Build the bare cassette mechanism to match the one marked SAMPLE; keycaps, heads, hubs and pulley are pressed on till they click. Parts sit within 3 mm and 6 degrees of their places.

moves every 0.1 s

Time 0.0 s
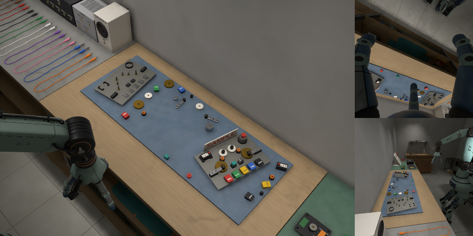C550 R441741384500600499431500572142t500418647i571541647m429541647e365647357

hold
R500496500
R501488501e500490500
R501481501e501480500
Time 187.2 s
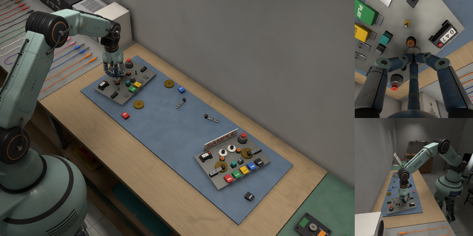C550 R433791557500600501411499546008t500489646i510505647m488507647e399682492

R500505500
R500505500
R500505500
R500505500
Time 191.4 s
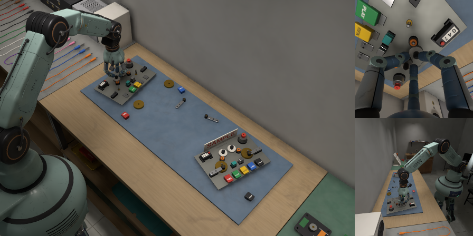C550 R436789557501600502413499549020t500482647i516509647m484509647e400681491

R542480502503511498500
R558491503505518496500
R567499503507523496500
R570501503508526495500
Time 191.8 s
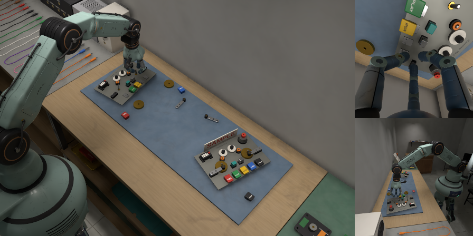C550 R461785559507599509430498571020t500482647i516509647m484509647e410685489

R571501503509527495500
R571502503510527496500
R566505503510524497500
R560510503509520497500
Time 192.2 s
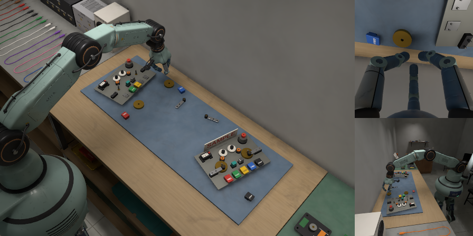C550 R491786560517597518461490592020t500482647i516509647m484509647e424699487

R544516502507514498500
R524520501505508499500
R510516501503504499500
R503508501
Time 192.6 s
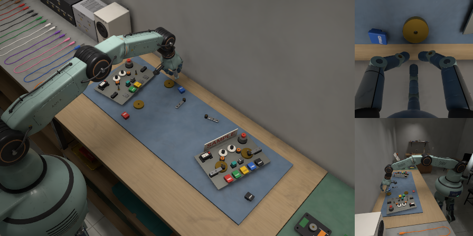C550 R501793561520596521472485595020t500482647i516509647m484509647e430712486

hold
R499500501500500499500
R499500500
hold
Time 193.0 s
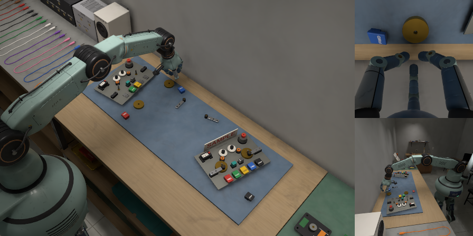C550 R501793561521595521471485595020t500482647i516509647m484509647e430712486

hold
R500504501t500502499i497499499m503498499
R499508502501500500500t500507497i491495496m509495496
R499513502t500503499i496498498m504498498
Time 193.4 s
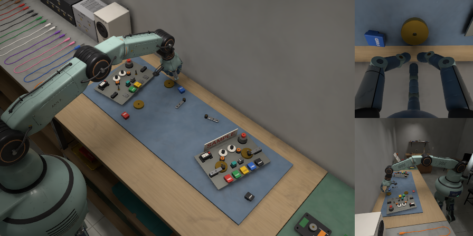C550 R501795561521595522471484595011t500486645i511506645m489506645e430713486

R499515501t500506498i492495496m508496496
R498514499t500496502i504502502m497502502
R496510496t500497502m496503503
R492505492i505503503
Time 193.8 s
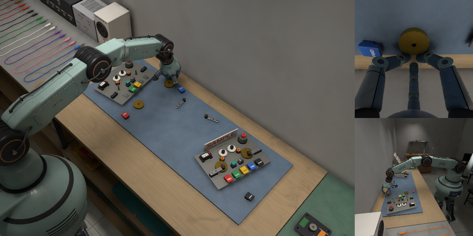C550 R499801560521595522471484595013t500484646i512507645m488507646e430714487

R489501489
R488501488
R489500488i502500501
R491500491
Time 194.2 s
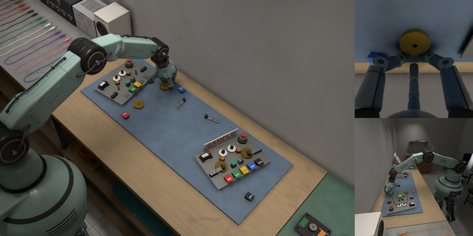C550 R495801555521595522471484594016t500484647i513509646m487508647e428704486

R494500493i502499501
hold
R499500499
Ri502498500
hold
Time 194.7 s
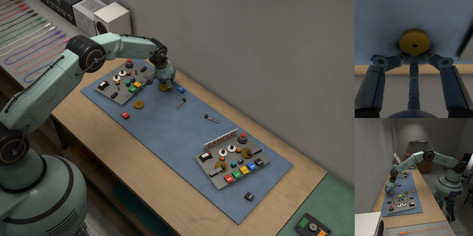C550 R493801554521595522471484595016t500484647i514509647m487508647e427701485

Rt500495500i507501500m495502500
R501500501t500483500i519508500m485508500
R502498501t500480500i525512499m482510500
R500492500t500483500i524512498
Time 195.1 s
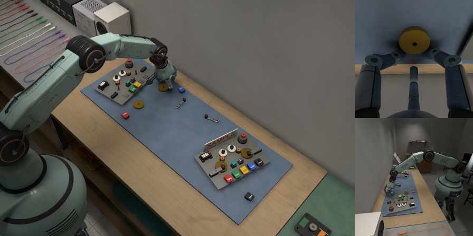C550 R494800555521595522471484595043t500471647i527514647m476514647e427701485

R497485498499500501500t500490500i513508499
R490481491491500508500t500497500i499501500
R484483485484500515500t500501500i493498501
R486497487484500515500t500501500
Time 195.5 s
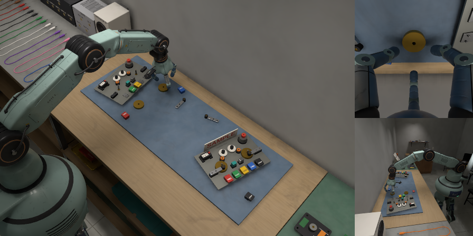C550 R490793551510599511473493596062t500462647i536520646m468518647e427702485

R492511493489500511500
R497512497494500506500
R499505499
hold
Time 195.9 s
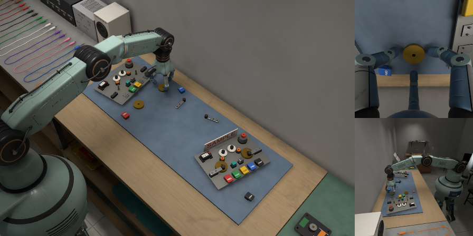C550 R487797548500600500473500596059t500463647i533519647m468518647e430713487

hold
R500501500
R500502500
R500503500
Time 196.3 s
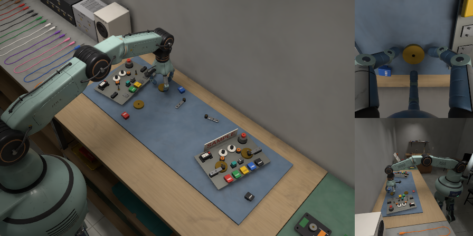C550 R487797548500600500473500596059t500463647i532519647m468518647e430713487

R500504500
R501504500500501500500
R501505500
R500505500
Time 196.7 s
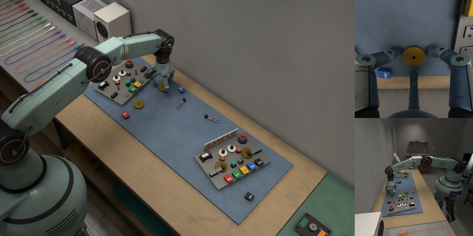C550 R487799548500600500474500597059t500463647i532519647m468518647e430715487

R500505500
R500505500
R500505500
R500505500
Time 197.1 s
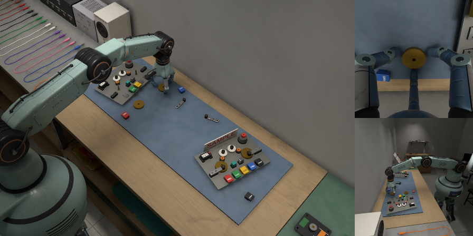C550 R487801548500600500474500597059t500463647i532519647m468518647e430716487

R500505500
R500504500
R500500500
hold
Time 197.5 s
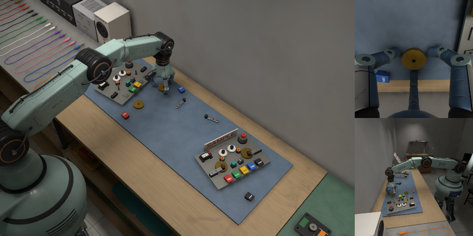C550 R487802548500600500474500597059t500463647i532519646m468518647e430716487

hold
hold
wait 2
R500500499t500506500i496498500m505497500
hold
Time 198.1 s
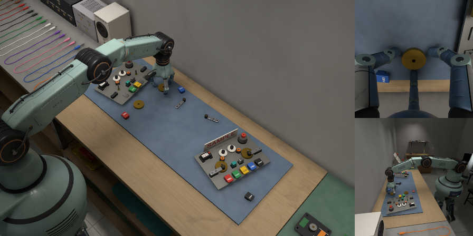C550 R487802548500600500474500597057t500464647i532518647m468518647e430716487

Rt500506500i496498500
Rt500506500i496498500m505497500
Rt500506500i496498500m505497500
Rt500503500i496498500m505497500
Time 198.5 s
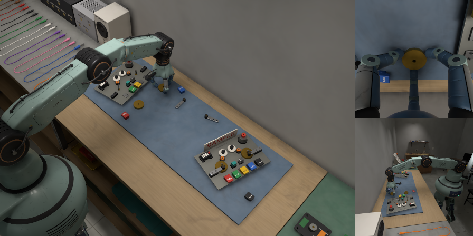C550 R487802548500600500474500597045t500471647i527516647m473516647e430716487

Rt500502499i499499500m502499499
Rt500507498i493496498m508495497
Rt500512496i487492495m514492494
Rt500515494i483490493m519489492
R499497501
R499490501500499500500
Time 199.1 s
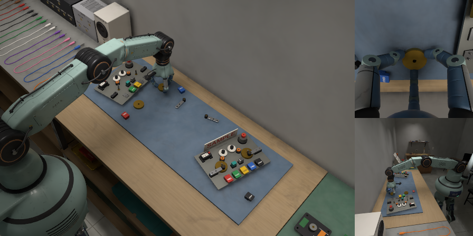C550 R487801548500600500474500597042t500472646i526515646m475515647e430716487

R493480499500498500500m517489492
R481469497500496500500
R464466496500493500500
R448476494500490500500
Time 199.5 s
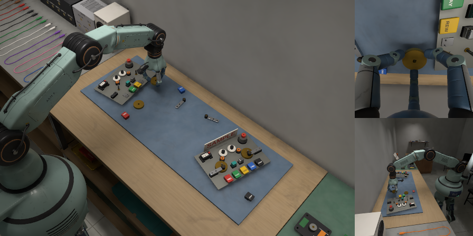C550 R476789547501600500466500594042t500472646i526515646m475515647e424699486

R436487493500489500500
R433494492499488501500
R437498492499489501500
R443499493499491501500
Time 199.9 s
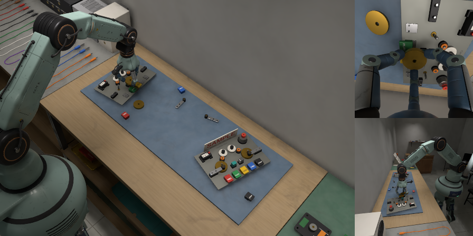C550 R448787544501600501451500587042t500472646i526515646m475515647e408678485

R455501495499494501500
R470505497500496500500
R485507499
R494504500
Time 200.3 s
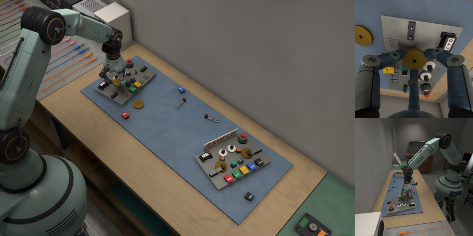C550 R437789542501600501446500584042t500472646i526515646m475515647e400673484

R499501499499500501500
hold
hold
R501500500
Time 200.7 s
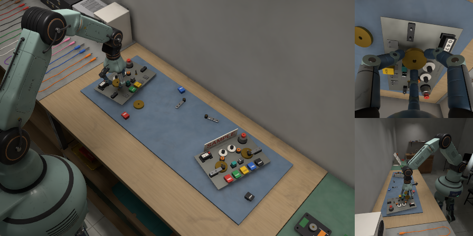C550 R437789542500600500446500584042t500472646i526515646m475515647e400673485

R501501500500500501500
R501503499
R501504499500500501500
R501504499
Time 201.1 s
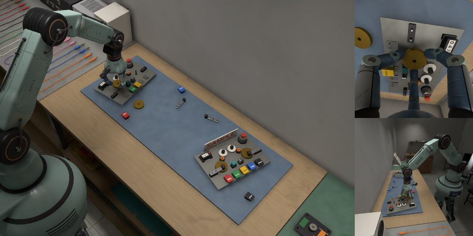C550 R437791542499600500446500584042t500472646i526515646m475515647e401674485

R501505500
R500506500t500513495i483491492m516488492
R500506500
R500505500
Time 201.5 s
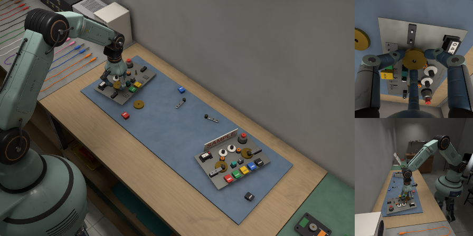C550 R437793542499600500446500584042t500472646i525515646m474515647e402675486

R500505500
R500505500
R500505500
R500505500
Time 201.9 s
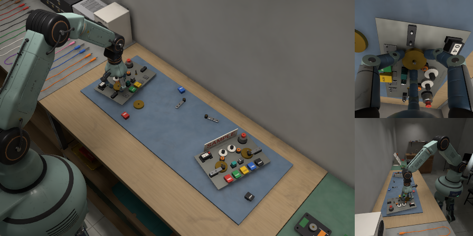C550 R437795542499600500446500584042t500472646i525515646m474514647e402677487

R500505500
R500505500
R500504500i485490493
R500503500
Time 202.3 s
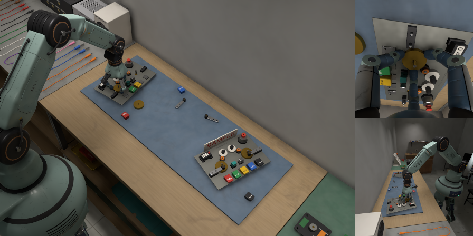C550 R437798542499600500446500584042t500472646i525515646m474514646e403678487

Rm517490493
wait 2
Rt500508498i491495497m510494497
Rt500501500i499499500m501499500
Rt500498500i502501500m498501500
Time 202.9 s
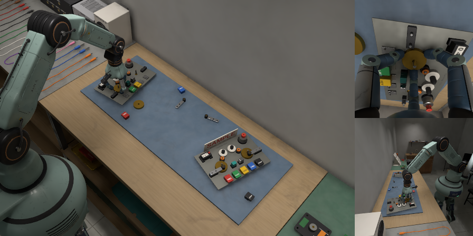C550 R437798542499600500446500584043t500472647i526515646m474515647e403678488

Rt500496500i503502500m497502500
Ri503502500m497502500
Rt500497500
Rt500498500i501500500
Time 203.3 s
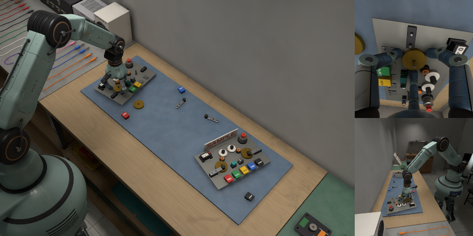C550 R437798542499600500446500584052t500467647i529517646m470517647e403678488

Rt500498500
R500497500
R500491500
R502480498500503500500
R506469495500508500500
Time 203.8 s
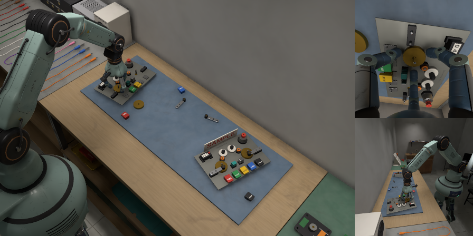C550 R437794542499600500448500585053t500466647i529517646m470517647e402676486

R512468489500518500500
R521483481500532501500
R527496476499542501500
R527501477499545500500i501501501
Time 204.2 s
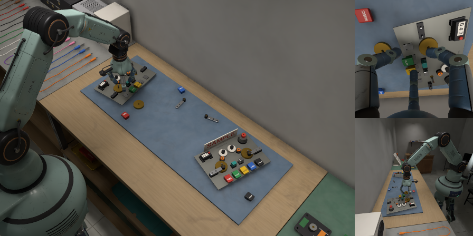C550 R444785536499600501480499598053t500466647i529517646m470517647e405670480

R525502478499547500500
R523504479500547500500
R523510480500546500500
R522518482499545500500
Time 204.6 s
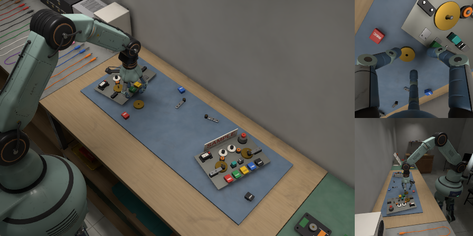C550 R456787525499600501555500583054t500466647i531518647m470517647e411670476

R516523485499539500500
R509523491500528499500
R503516497500515499500
R501508499500506500500
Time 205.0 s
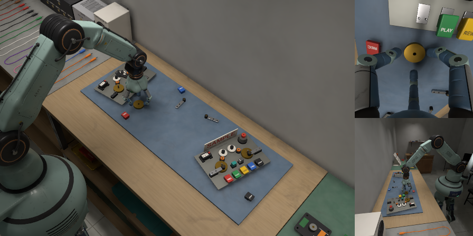C550 R461796521500600500585500552054t500465647i531518647m470517647e415675477

hold
R500500500
hold
Rt500497500i501501500m498501500
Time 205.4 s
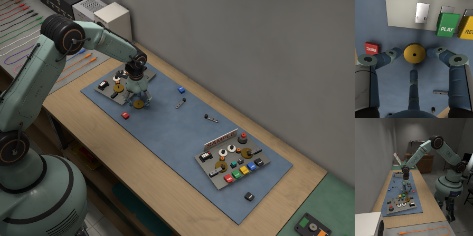C550 R461797521499600501586500551054t500465647i531518647m470517647e416675477

R499502501
R499503501t500498500
R499504501499500499500
R499505501
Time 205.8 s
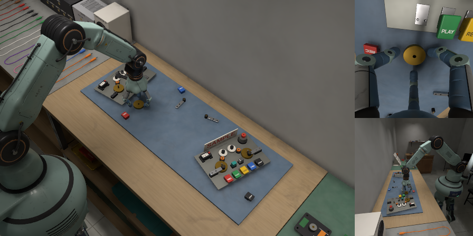C550 R460798522500600500586500551057t500463647i531518647m468518647e416676478

R500506501
R500505500
R500505500
R500505500
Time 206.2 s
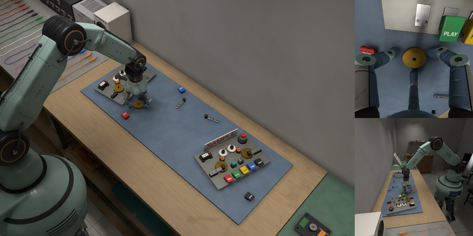C550 R460801522500600500586500551057t500463647i531519647m468518647e416677478

R500505500
R500505500
R500505500
R500500500i501500500m500501500
